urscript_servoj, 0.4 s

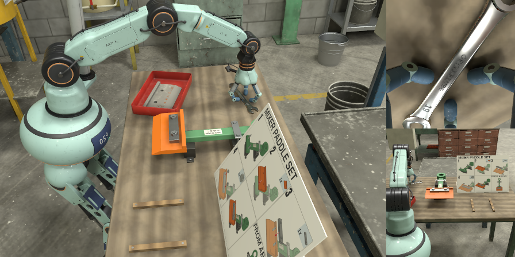R joints -27 58 56 -4 59 -4, 571 306 0, 0 1 -100, 84 54 0, 46, tips 0 -31 133, 27 16 133, -27 15 132. Torso joints 274. Base. Camera 683 -880 783, -22 75 -62, 97 24 -4
servoj([-0.4728, 1.0055, 0.9770, -0.0629, 1.0349, -0.0719])
rq_move(173)
set_thumb([0.000, -0.031, 0.133])
set_index([0.027, 0.016, 0.133])
set_middle([-0.027, 0.015, 0.132])
set_torso([0.274])
set_base([0.000, 0.000, 0.0000])

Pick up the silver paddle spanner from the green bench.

servoj([-0.4746, 1.0047, 0.9826, -0.0622, 1.0313, -0.0701])
rq_move(217)
set_thumb([0.000, -0.020, 0.132])
set_index([0.017, 0.010, 0.132])
set_middle([-0.017, 0.009, 0.131])
